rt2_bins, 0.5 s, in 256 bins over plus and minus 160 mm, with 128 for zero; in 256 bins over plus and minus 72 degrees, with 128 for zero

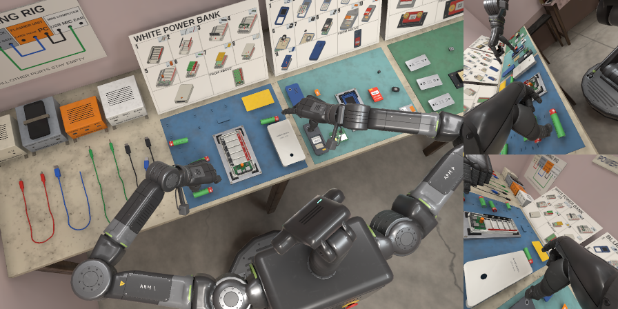R 485 -159 101, 20 17 -97, 74 62 26, 60, tips 15 -4 125, 15 98 126, 6 44 74, -10 40 66, -21 39 60. L 392 185 63, 0 0 -100, -5 100 0, 32, tips 15 -14 125, 15 -80 126, 6 -43 74, -10 -40 66, -22 -39 59. Base. Camera 55 209 1279, 32 -10 -94, -34 -94 -1

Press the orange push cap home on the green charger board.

0 128 128 128 128 128 128 95 128 128 128 128 128 128 128 128 128 128 128 128 128 128 128 141 65 128 128 128 160 223 129 123 128 128 138 128 128 128 128 128 128 128 128 128 128 128 128 128
